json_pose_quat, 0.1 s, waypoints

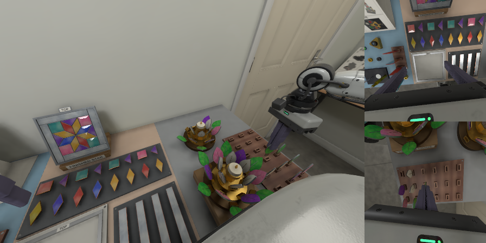R 252 -480 98, -8 3 -100, 95 -31 -9, 2. L 350 270 219, 0 0 -100, 0 -100 0, 128. Base. Camera 145 -37 478, 67 -33 -66, -44 -90 0
{"right": {"position": [0.252, -0.480, 0.098], "rotation": [0.035, -0.809, -0.586, 0.024], "gripper": 0.002}, "left": {"position": [0.350, 0.270, 0.219], "rotation": [0.000, 1.000, 0.001, 0.000], "gripper": 0.128}, "base": [0.000, 0.000, 0.000]}

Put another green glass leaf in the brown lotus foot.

{"right": {"position": [0.269, -0.456, 0.103], "rotation": [0.106, -0.919, -0.377, 0.041], "gripper": 0.000}, "left": {"position": [0.350, 0.269, 0.219]}, "base": [0.000, 0.000, -0.001]}
